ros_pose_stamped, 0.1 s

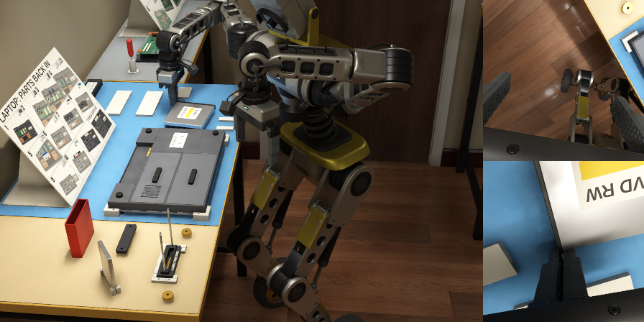R 205 -404 25, 0 -1 -100, 77 64 -1, 3. L 381 302 270, 0 0 -100, 0 -100 0, 110. Base. Camera 1093 1319 1054, -46 -70 -55, -82 57 -3
right_pose: {position: {x: 0.2051, y: -0.4045, z: 0.0246}, orientation: {x: 0.425, y: 0.905, z: -0.004, w: 0.001}}
right_gripper: {position: 0.0033}
left_pose: {position: {x: 0.3808, y: 0.3020, z: 0.2702}, orientation: {x: -1.000, y: -0.001, z: 0.000, w: 0.000}}
left_gripper: {position: 0.1100}
base: {forward: 0.0000, left: 0.0000, turn_left: 0.000}

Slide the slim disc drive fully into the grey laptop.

right_pose: {position: {x: 0.2184, y: -0.3932, z: 0.0349}, orientation: {x: 0.405, y: 0.914, z: 0.001, w: 0.000}}
right_gripper: {position: 0.0000}
left_pose: {position: {x: 0.3808, y: 0.3022, z: 0.2702}, orientation: {x: -1.000, y: -0.001, z: 0.000, w: 0.000}}
